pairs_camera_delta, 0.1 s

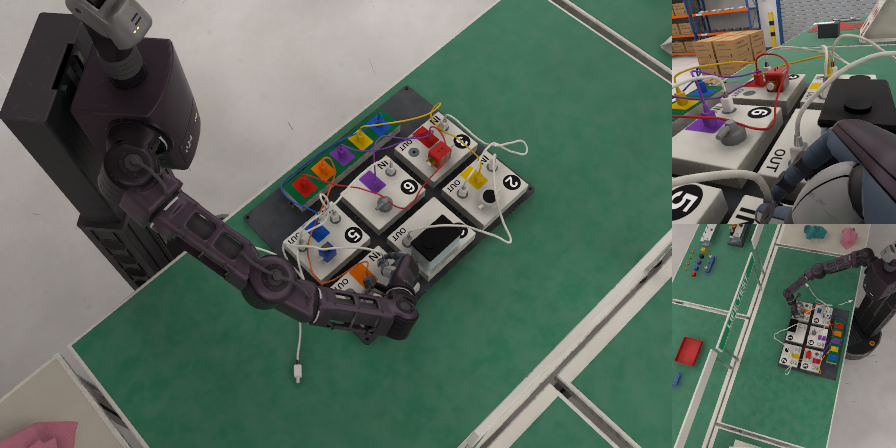R 106 79 1531, -44 -18 88, 73 -64 24, 0, tips 17 31 104, 16 47 105, 6 37 54, -8 33 49, -18 34 44. Base. Camera 1486, -5 -44 -90

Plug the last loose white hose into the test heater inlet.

position x=-3 y=+3 z=+9 rotation rx=-0.7 ry=-0.4 rz=+0.0 grip=+1 thumb thumb_x=-1 thumb_y=+17 thumb_z=-7 index index_x=+1 index_y=-18 index_z=-8 middle middle_x=+0 middle_y=+1 middle_z=-2 ring ring_x=+0 ring_y=+1 ring_z=-1 little little_x=+0 little_y=+0 little_z=-1 | base forward=+0 left=+0 turn_left=+0.0
